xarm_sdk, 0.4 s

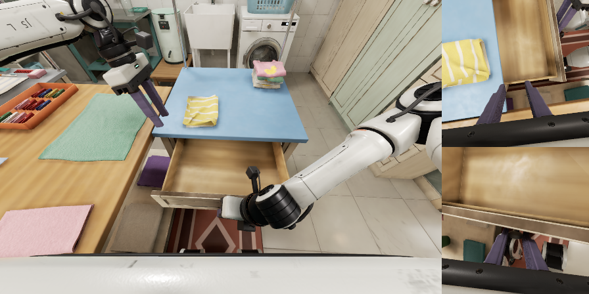R 269 -17 710, 16 34 -93, -5 -94 -35, 32. L 508 191 916, -8 -24 -97, -100 5 7, 44. Base. Head 0 52. Camera 146 0 1230, 61 0 -79, 0 -100 0
right.set_servo_cartesian([269.2, -16.6, 710.2, -159.5, -8.0, -5.7])
right.set_gripper_position(215)
left.set_servo_cartesian([507.9, 191.2, 916.2, 175.7, -14.3, -91.8])
left.set_gripper_position(294)
base.move(0.0, 0.0, 0.0)
head.move(0.1, 52.1)

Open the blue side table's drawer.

right.set_servo_cartesian([248.6, -16.3, 709.3, -159.6, -6.0, -4.5])
right.set_gripper_position(0)
left.set_servo_cartesian([507.6, 191.2, 916.5, 175.8, -14.3, -91.9])
